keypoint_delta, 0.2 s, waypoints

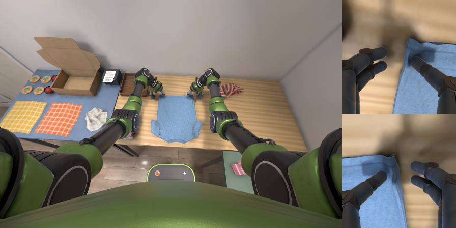R 179 824 566, 0 100 0, 100 0 -1, 34, tips 0 -26 145, 12 25 146, -12 25 146. L -102 825 566, 0 100 -1, 100 0 0, 35, tips 0 26 146, 12 -25 146, -12 -25 147. Base. Head 0 63. Camera 852, 0 89 45, 100 0 0

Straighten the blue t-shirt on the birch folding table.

R510492500496500501505500501t500500500i500500500m500500500 L489493500t500501500i500500500m500499500
